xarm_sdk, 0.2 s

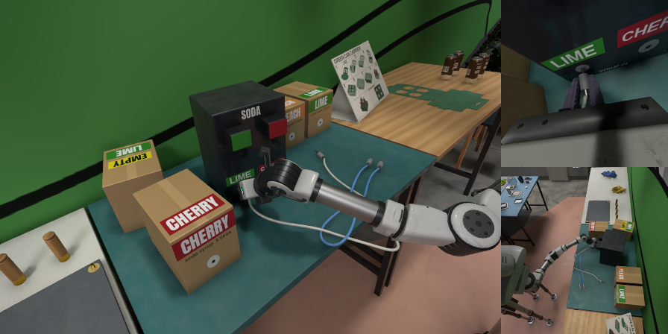R 814 489 56, 76 -10 -64, -27 -95 -17, 17. Camera 310 875 559, 65 -53 -55, -67 -73 -9
arm.set_servo_cartesian([814.2, 488.6, 55.7, -164.8, -48.2, -27.3])
arm.set_gripper_position(128)

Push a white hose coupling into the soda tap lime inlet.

arm.set_servo_cartesian([823.2, 486.8, 55.7, -164.6, -48.4, -27.6])
arm.set_gripper_position(0)
